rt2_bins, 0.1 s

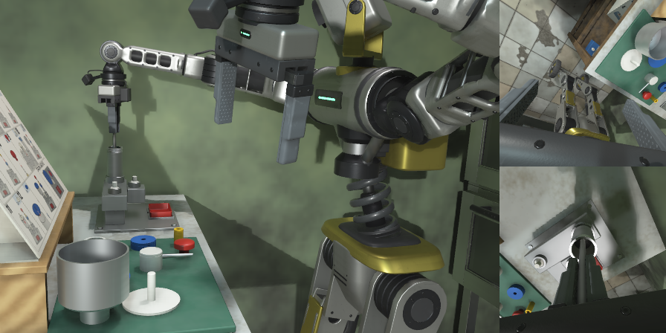R 503 -533 243, 0 0 -100, -39 -92 0, 9. L 380 375 351, 0 -25 -97, 34 -91 24, 110. Base. Camera 544 894 416, -29 -94 -19, -96 29 4

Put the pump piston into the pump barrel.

0 128 128 122 128 128 128 255 128 128 128 128 128 128 0 128 128 128
